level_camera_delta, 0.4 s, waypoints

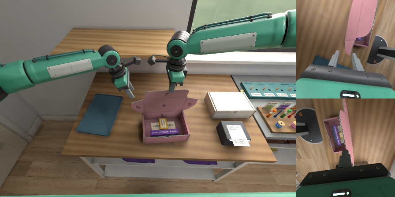R 102 439 437, 0 100 1, -7 -1 100, 0. L -80 491 468, 33 95 0, 8 -3 -100, 40. Base. Head -1 49. Camera 735, 0 75 66, 100 0 0

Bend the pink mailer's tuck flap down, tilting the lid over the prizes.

R502546481499500500500 L500501502500500500500 B500500500
